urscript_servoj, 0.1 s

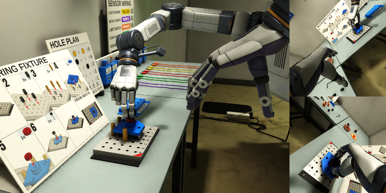R joints 98 31 -107 91 114 -43 -29, 558 -25 102, 0 0 -100, 21 98 0, 39, tips 15 20 124, 23 74 125, 6 74 125, -10 40 66, -21 39 60. L joints 45 102 -26 128 107 -63 4, 397 338 253, 0 0 -100, -87 50 0, 96, tips 15 12 123, 21 -106 124, 4 -106 125, -13 -107 122, -28 -104 102. Torso joints 680. Base. Camera 574 743 415, -7 -94 -33, -100 8 -1
servoj([1.7074, 0.5438, -1.8657, 1.5870, 1.9931, -0.7550, -0.5083]) # right
rq_move(150) # right
set_thumb([0.015, 0.020, 0.124]) # right
set_index([0.023, 0.074, 0.125]) # right
set_middle([0.006, 0.074, 0.125]) # right
set_ring([-0.010, 0.040, 0.066]) # right
set_little([-0.021, 0.039, 0.060]) # right
servoj([0.7836, 1.7741, -0.4524, 2.2409, 1.8607, -1.0943, 0.0656]) # left
rq_move(0) # left
set_thumb([0.015, 0.012, 0.123]) # left
set_index([0.021, -0.106, 0.124]) # left
set_middle([0.004, -0.106, 0.125]) # left
set_ring([-0.013, -0.107, 0.122]) # left
set_little([-0.028, -0.104, 0.102]) # left
set_torso([0.680])
set_base([0.000, 0.000, 0.0000])

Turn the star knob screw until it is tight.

servoj([1.5856, 0.4739, -1.7002, 1.3837, 2.1541, -1.0651, -1.0306]) # right
servoj([0.7827, 1.7728, -0.4521, 2.2395, 1.8602, -1.0949, 0.0650]) # left
